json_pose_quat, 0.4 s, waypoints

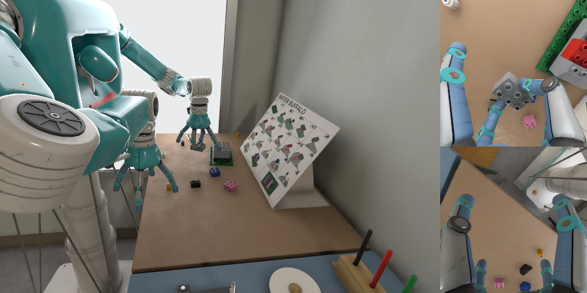R 273 -201 111, 0 1 -100, 0 100 1, 126, tips 0 -73 123, 72 0 123, 0 72 123, -72 0 123. L 395 102 95, 0 0 -100, 37 93 0, 25, tips 0 18 122, 81 0 119, 0 -20 122, -83 0 119. Base. Camera 410 -724 478, 7 90 -42, 100 -5 6
{"right": {"position": [0.273, -0.201, 0.111], "rotation": [0.000, 0.000, 1.000, 0.005], "gripper": 0.126, "thumb": [0.000, -0.073, 0.123], "index": [0.072, 0.000, 0.123], "middle": [0.000, 0.072, 0.123], "ring": [-0.072, 0.000, 0.123]}, "left": {"position": [0.395, 0.102, 0.095], "rotation": [0.002, 0.187, 0.982, 0.000], "gripper": 0.025, "thumb": [0.000, 0.018, 0.122], "index": [0.081, 0.000, 0.119], "middle": [0.000, -0.020, 0.122], "ring": [-0.083, 0.000, 0.119]}, "base": [0.000, 0.000, 0.000]}

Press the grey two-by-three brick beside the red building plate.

{"left": {"position": [0.429, 0.146, 0.104], "rotation": [0.001, 0.408, 0.913, -0.001], "gripper": 0.010, "thumb": [0.000, -0.010, 0.103], "index": [0.077, 0.000, 0.121], "middle": [0.000, 0.020, 0.089], "ring": [-0.085, 0.000, 0.118]}}
